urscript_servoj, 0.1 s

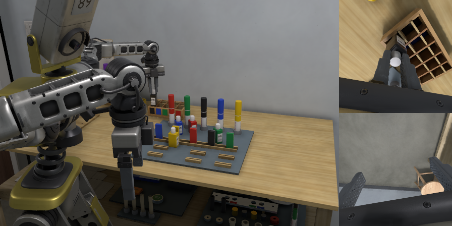R joints 9 110 12 120 118 -98 32, 301 -365 1127, 0 0 -100, 0 100 0, 110. L joints 83 105 -90 74 -86 84 79, 230 680 950, 1 0 -100, 94 34 0, 18. Torso joints 425. Base. Camera 423 -987 1524, -7 92 -38, 100 6 -4
servoj([0.1620, 1.9154, 0.2173, 2.0895, 2.0621, -1.7166, 0.5651]) # right
rq_move(0) # right
servoj([1.4469, 1.8258, -1.5636, 1.2829, -1.5020, 1.4702, 1.3755]) # left
rq_move(214) # left
set_torso([0.425])
set_base([0.000, 0.000, 0.0000])

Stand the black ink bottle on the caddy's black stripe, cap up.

servoj([0.1531, 1.9236, 0.2246, 2.0896, 2.0673, -1.7114, 0.5669]) # right
servoj([1.4304, 1.8158, -1.6114, 1.2724, -1.4788, 1.4120, 1.3720]) # left
rq_move(232) # left
set_base([0.000, 0.000, 0.0003])
